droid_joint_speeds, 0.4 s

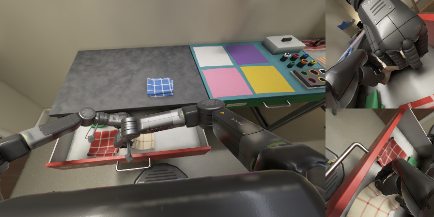R joints 56 0 -98 91 47 -62 5, 274 153 768, 10 -24 -96, -1 97 -25, 0, tips 15 41 123, 20 56 125, 4 57 125, -13 51 122, -27 53 110. L joints 45 54 -80 90 132 -39 -98, 374 154 771, 8 -34 -94, -1 94 -34, 0, tips 16 -41 123, 21 -57 125, 4 -56 125, -12 -51 122, -28 -53 110. Torso joints 333. Base. Head -5 56. Camera 70 -4 1412, 54 -5 -84, -9 -100 0

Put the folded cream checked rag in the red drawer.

[-0.27, -0.22, 0.16, -0.38, -0.17, -0.09, -0.23, 0.99, 0.000, 0.000, 0.000, 0.000, 0.000, 0.000, 0.000, 0.000, 0.000, 0.000, 0.000, 0.000, 0.000, 0.000, 0.000, -0.18, -0.04, 0.14, -0.30, 0.21, -0.20, -0.37, 1.00, 0.000, 0.000, 0.000, 0.000, 0.000, 0.000, 0.000, 0.000, 0.000, 0.000, 0.000, 0.000, 0.000, 0.000, 0.000, -0.003, 0.000, 0.000, 0.000, 0.00, 0.00]
